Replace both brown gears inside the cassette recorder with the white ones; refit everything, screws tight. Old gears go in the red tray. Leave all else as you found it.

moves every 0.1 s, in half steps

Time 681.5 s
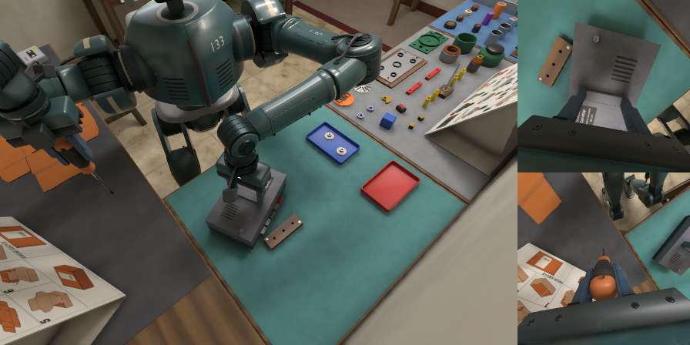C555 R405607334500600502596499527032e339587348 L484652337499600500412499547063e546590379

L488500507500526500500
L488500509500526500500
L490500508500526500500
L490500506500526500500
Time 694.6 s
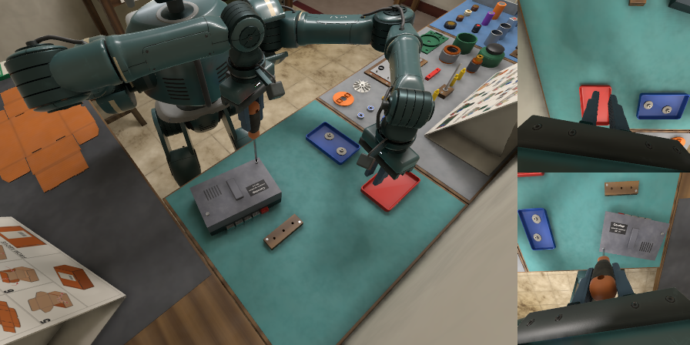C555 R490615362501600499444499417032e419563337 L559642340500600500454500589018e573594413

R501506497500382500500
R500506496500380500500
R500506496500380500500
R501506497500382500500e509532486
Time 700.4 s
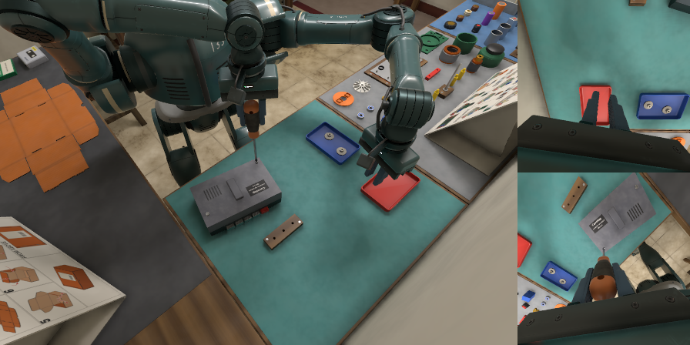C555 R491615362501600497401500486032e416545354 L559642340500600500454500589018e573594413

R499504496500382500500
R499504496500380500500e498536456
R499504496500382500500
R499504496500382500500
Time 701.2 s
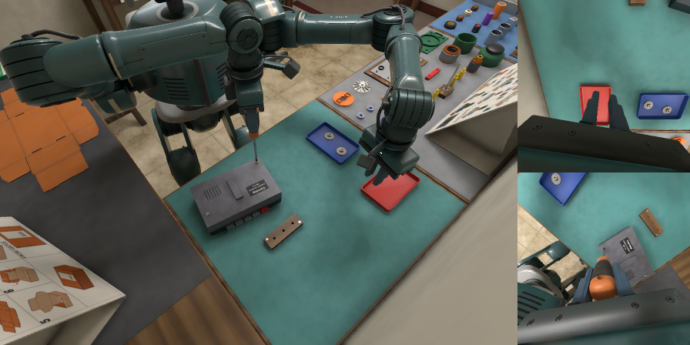C555 R490615362501600500524499403032e417561338 L559642340500600500454499589018e573594413

R503504497500380500500
R503504497500382500500
R504504499500382500500e513534484
R502504499500380500500
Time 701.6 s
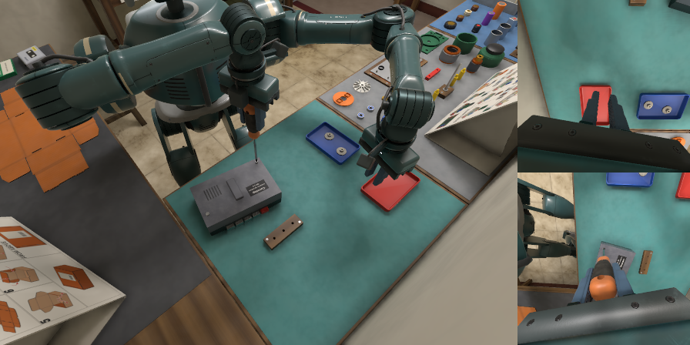C555 R491615362500600501588500453032e420569334 L559642340500600500454499589018e573594413

R502504499500380500500
R502504499500382500500
R502504499500384500500
R503502501500384500500e507512497
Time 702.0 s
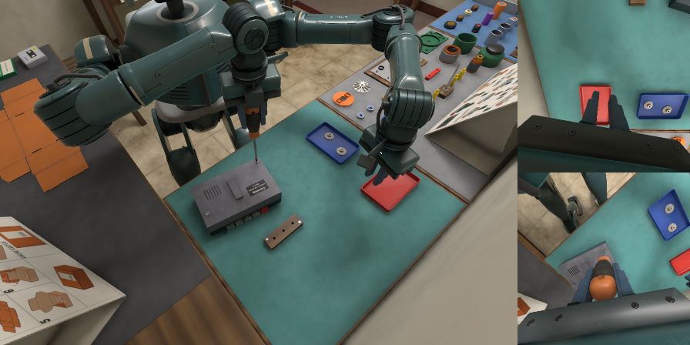C555 R491615362499600500594501534032e423575331 L559642340500600500454499589018e573594413

R503502501500392500500e503498503
R503502501500408500500
R501502502500446500500
hold
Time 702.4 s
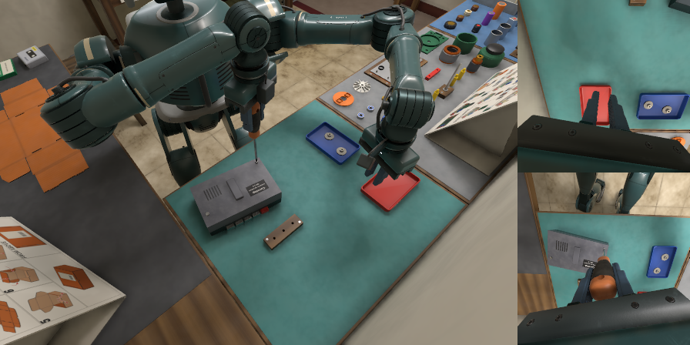C555 R491615362498600499556502583032e424576332 L559642340500600500454499589018e573594413

R500502500
hold
R500500500
R500482500e492476507
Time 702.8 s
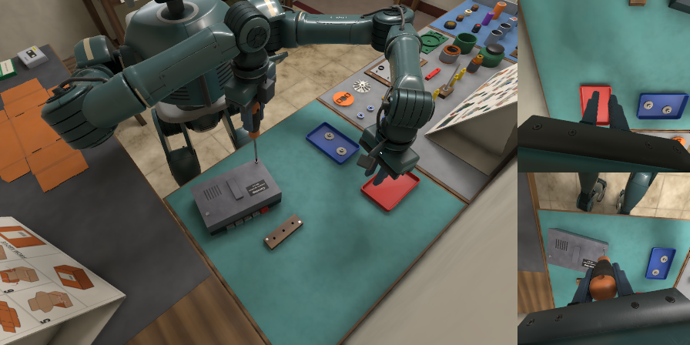C555 R491615362498600499555502583032e424576332 L559642340500600500454499589018e573594413

R495464498e484458515 L496500501
R478460493e471462509 L476502509
R456470487 L449504517
R428484478500502500500 L419504524
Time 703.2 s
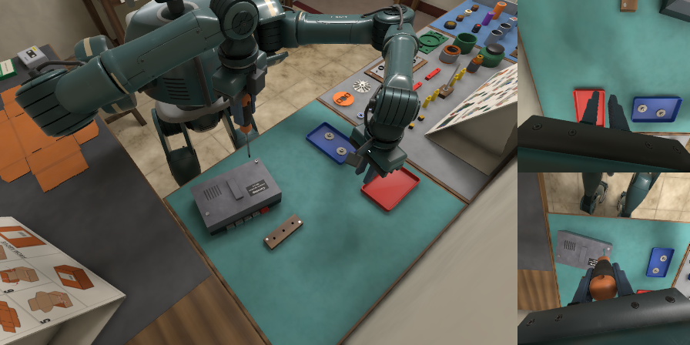C555 R485608360499600499556501583032e419570333 L552643342500600500454500589018e573594413

R406492474500506500500e405492481 L401506532
R394498470e388488487 L390506538e494488490
R394498470501506502500e386496492 L388506538
R394498470501506502500e390512493 L390508538
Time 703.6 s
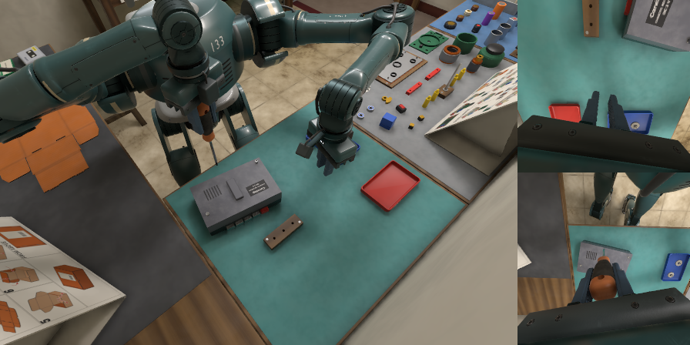C555 R464608354499600500559501581032e397569329 L529644349500600500454500589018e572593411

R394498468e392520498 L391510535
R394498468500504500500e393526505 L391506535
R394498468501506502500e387522518 L390506538
R394498468501506502500e390516531 L390506538
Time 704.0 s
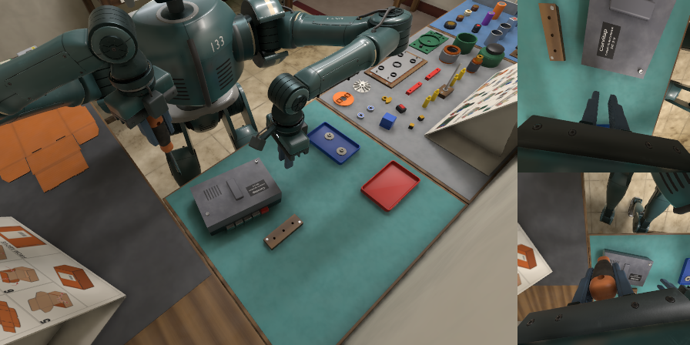C555 R442607347499600500562500578032e374574330 L506645357500600501454500589018e567590403

R394498470501504502500e394524536 L398506535
R394498470500504500500e400538536 L416506528
R394498470500506500500e408546539 L441504520500502500500
R396498469500506500500e417546545 L469502510
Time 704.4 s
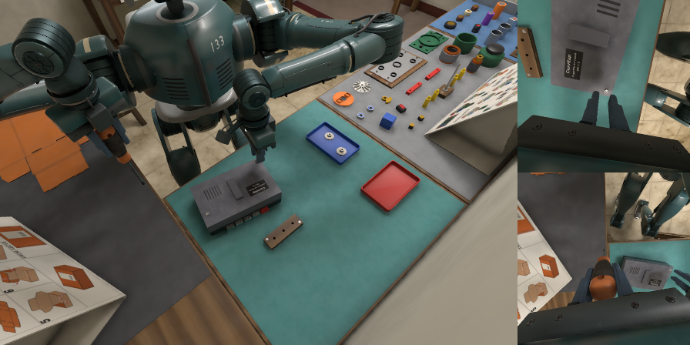C555 R420607340499600501565500576032e353581338 L490646362500600500455500589018e559588393

R401498470e423540551
R422498476501504502500e442522546 L500500500
R447498484e461506538
R473498491e481498522
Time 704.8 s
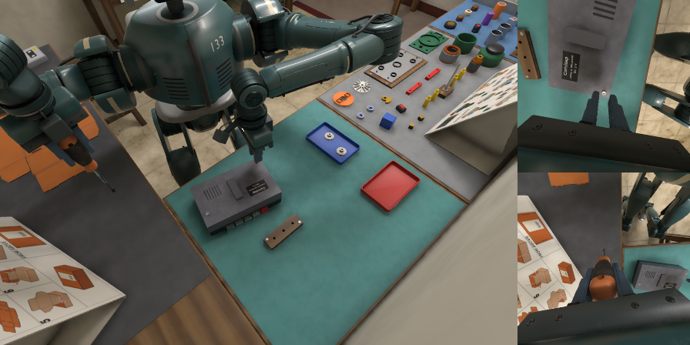C555 R405607335499600501566500575032e340586347 L490646362500600500455500589018e558587392

hold
hold
hold
L499514498
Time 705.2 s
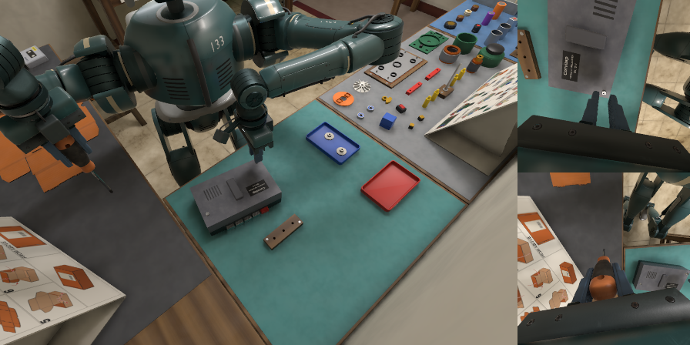C555 R404607335499600501566500575032e339586348 L490646362500600500455500589018e558587392

L501528497501498502500
L502532499
L500524500
hold
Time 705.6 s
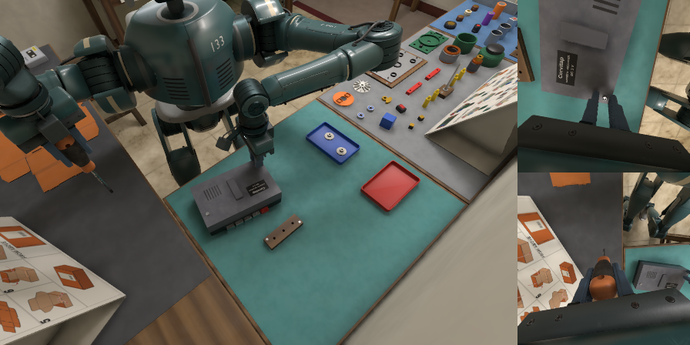C555 R404606335499600501566500575032e339586348 L490652362499600501454499589018e559591391

L500504500
hold
L500500500500500500482
hold
hold
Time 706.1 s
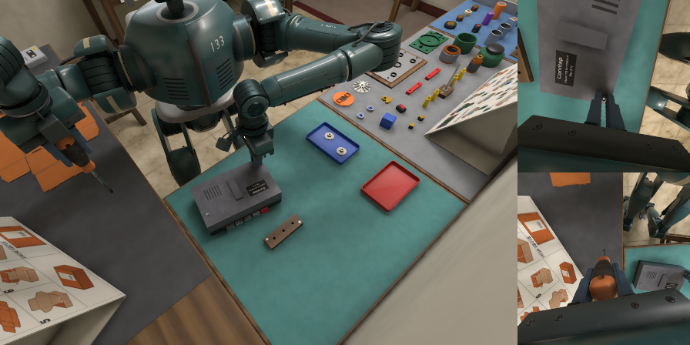C555 R404606335499600501566500575032e339586348 L490652362499600501454499589008e559591391

hold
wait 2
L500498500
L500494500
hold
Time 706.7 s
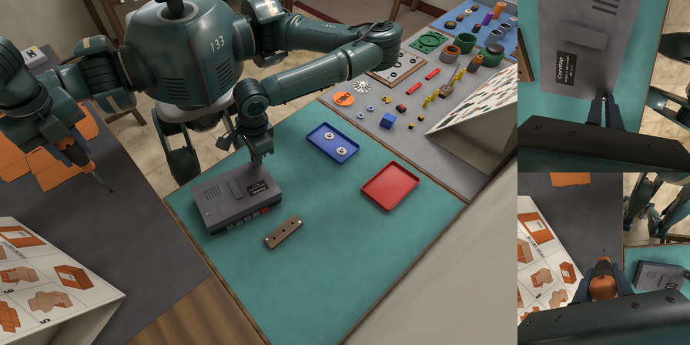C555 R405606335499600501566500575032e339586348 L490652362499600501454499589008e559591391

L502494499
L500492500
L500488500
L500490500
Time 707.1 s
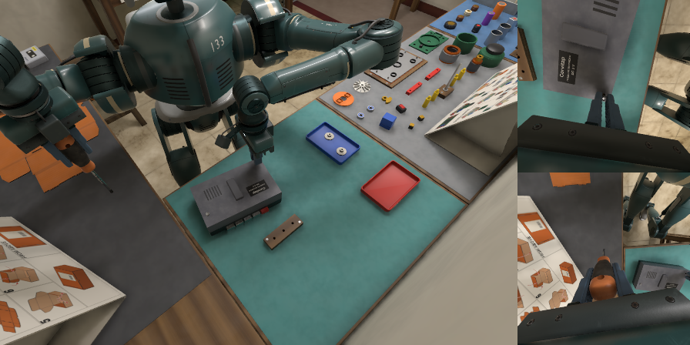C555 R404606335499600501566500575032e339586348 L490650362499600501454499589008e559590391

hold
L500500500
hold
R500500500500506500500 L500498500
R499500498500540500500 L500488500
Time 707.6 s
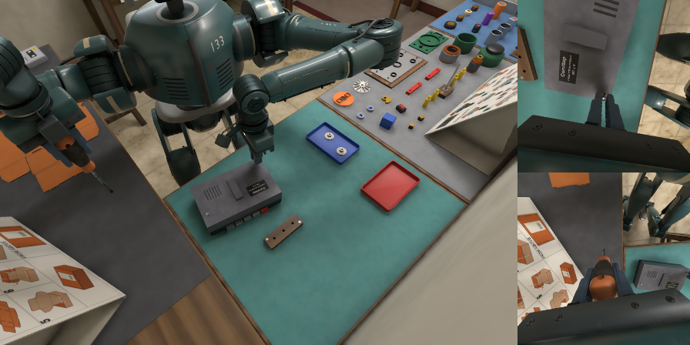C555 R405607335499600501569500572032e339586348 L490649362499600501454499589008e559590392

R500500500500576500500 L502476495
R500498500500602500500 L512476480
R500498500500612500500e495492510 L521482460
R502500499500616500500 L534492433
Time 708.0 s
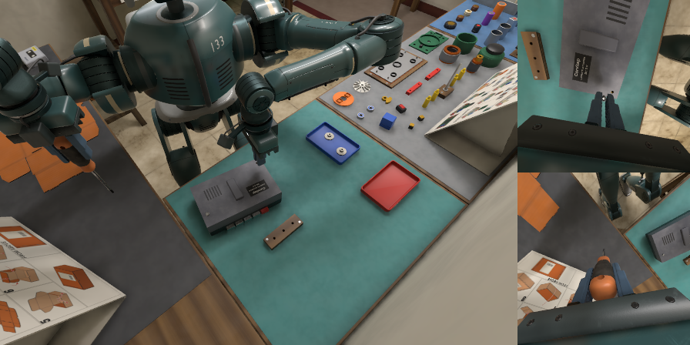C555 R404606335500600502600500507032e338585349 L493645356499600501454499589008e559588392

R500500500500616500500 L546498414
R500500500500616500500e495494508 L552500405
R500500500500616500500 L553500403
R500500500498616501500 L552502405499502498500
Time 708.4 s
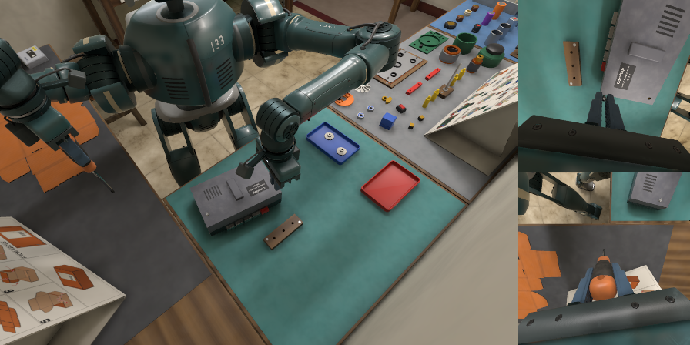C555 R404607335501600501573500431032e337584351 L504645336499600501454498589008e558591390

R500500500500616500500e497496508 L549506410
R502498499500618500500 L539518427
R500498500500618500500 L529532448
R500500500500618500500e497490510 L515554471
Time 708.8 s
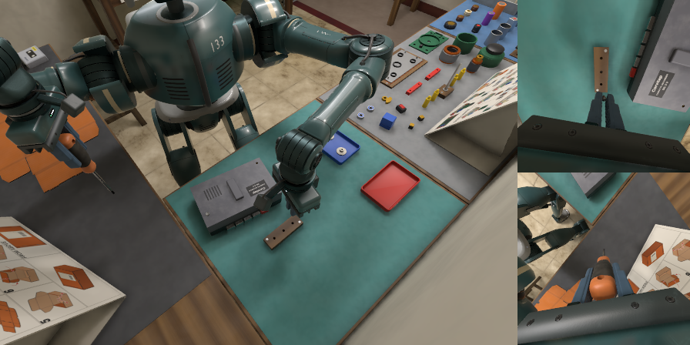C555 R405606335502600500498500400032e337583352 L512650323499600501455499589008e554594385

R500500500500618500500 L505568485
R500498500500618500500 L500562496
R499500498500610500500 L502544499
R500500500500572500500 L500524500e500502500
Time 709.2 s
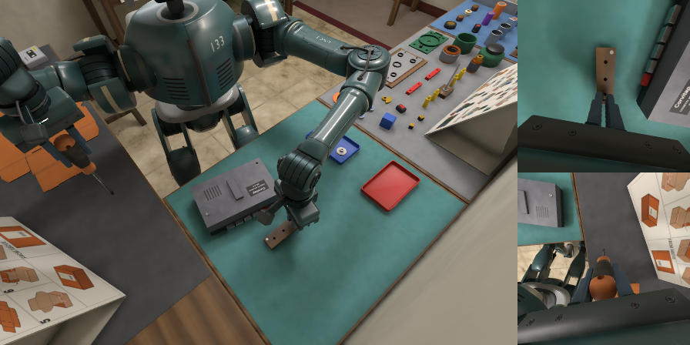C555 R404607335502600498427500432032e336582354 L512661322500600501455499589008e553600384

Le501496502
hold
hold
R500500500500500500500 L501504502
L500508504
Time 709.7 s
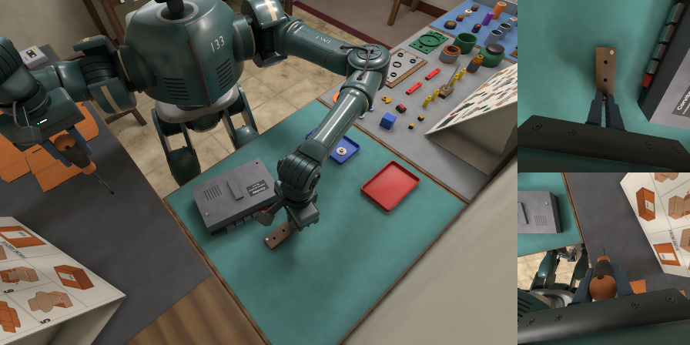C555 R404606335502600498424500435032e336582354 L512662322500600501455499589008e553599384

L499512503
L500512500
L500514500
hold
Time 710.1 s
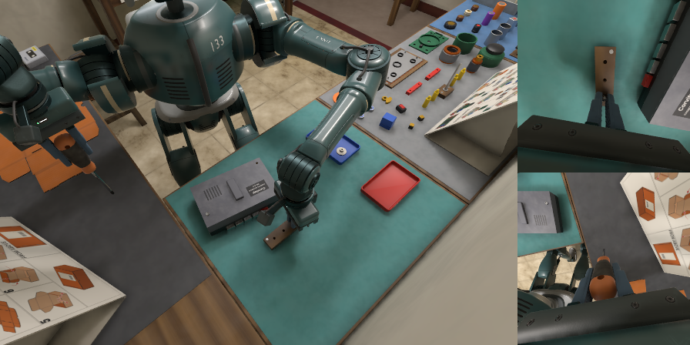C555 R404606335502600498424500435032e336582354 L512662322500600501455499589008e554600384

hold
R501500497500546500500e500490506 L500508500
R501500497500594500500 L500504500
R499498498500616500500 L500498500
